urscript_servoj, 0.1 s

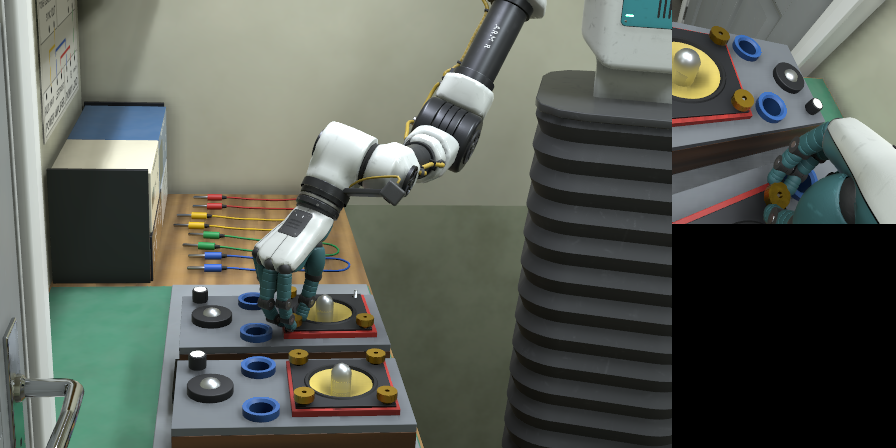R joints 24 19 74 3 -65 25, 560 -422 131, 1 1 -100, 89 -46 0, 14, tips 15 32 124, 24 61 125, 6 61 125, -9 40 59, -21 40 54. Torso joints 452. Base. Camera 1743 -95 697, -92 -21 -34, -24 97 4
servoj([0.4216, 0.3322, 1.2999, 0.0521, -1.1339, 0.4315])
rq_move(218)
set_thumb([0.015, 0.032, 0.124])
set_index([0.024, 0.061, 0.125])
set_middle([0.006, 0.061, 0.125])
set_ring([-0.009, 0.040, 0.059])
set_little([-0.021, 0.040, 0.054])
set_torso([0.452])
set_base([0.000, 0.000, 0.0000])

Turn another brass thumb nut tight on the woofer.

servoj([0.5112, 0.2278, 1.1519, -0.3015, -1.2606, 0.9152])
rq_move(255)
set_thumb([0.017, 0.048, 0.119])
set_index([0.023, 0.054, 0.123])
set_middle([0.006, 0.055, 0.122])
set_ring([-0.010, 0.041, 0.058])
set_little([-0.021, 0.040, 0.053])
set_base([0.000, 0.000, -0.0001])
